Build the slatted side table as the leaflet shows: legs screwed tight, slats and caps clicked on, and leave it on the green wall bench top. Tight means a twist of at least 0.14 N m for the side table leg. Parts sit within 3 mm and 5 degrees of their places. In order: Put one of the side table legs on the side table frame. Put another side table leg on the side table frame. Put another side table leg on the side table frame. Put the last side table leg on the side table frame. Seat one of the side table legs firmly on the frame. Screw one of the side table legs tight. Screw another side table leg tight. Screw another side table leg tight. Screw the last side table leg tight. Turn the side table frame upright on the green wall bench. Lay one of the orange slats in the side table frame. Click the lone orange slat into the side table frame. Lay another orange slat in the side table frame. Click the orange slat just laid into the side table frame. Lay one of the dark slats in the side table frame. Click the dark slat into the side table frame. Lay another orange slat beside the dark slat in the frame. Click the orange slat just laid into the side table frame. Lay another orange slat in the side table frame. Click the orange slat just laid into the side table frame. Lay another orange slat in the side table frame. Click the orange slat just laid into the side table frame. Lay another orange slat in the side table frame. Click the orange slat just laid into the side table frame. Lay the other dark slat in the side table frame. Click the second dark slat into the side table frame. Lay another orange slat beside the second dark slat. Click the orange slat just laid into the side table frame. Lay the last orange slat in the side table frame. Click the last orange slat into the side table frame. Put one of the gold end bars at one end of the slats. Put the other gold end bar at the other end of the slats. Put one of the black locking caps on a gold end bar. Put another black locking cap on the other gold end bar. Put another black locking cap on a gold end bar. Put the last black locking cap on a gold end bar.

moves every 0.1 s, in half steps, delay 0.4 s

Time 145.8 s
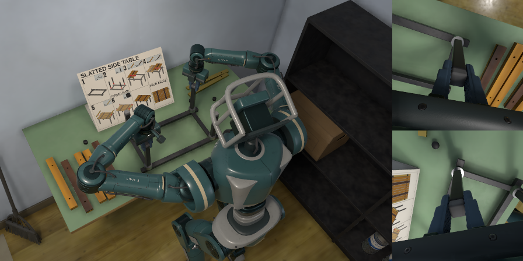C554 R514806530500600500582500443019e588753519 L464806446500600500414500450020e429750379

R499500499501504501500
hold
hold
R497500497503498500512 L500498503501500501512
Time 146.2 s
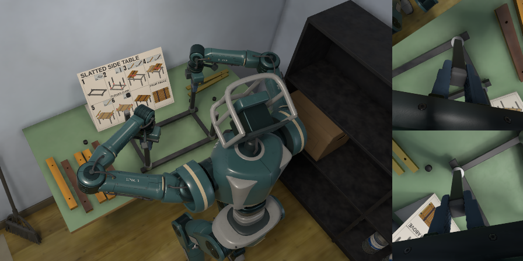C554 R514806530500600500524500403019e588752519 L464806446500600500402500519020e429751380

hold
L500500500
hold
R501500501500492500500 L500500500500492500500
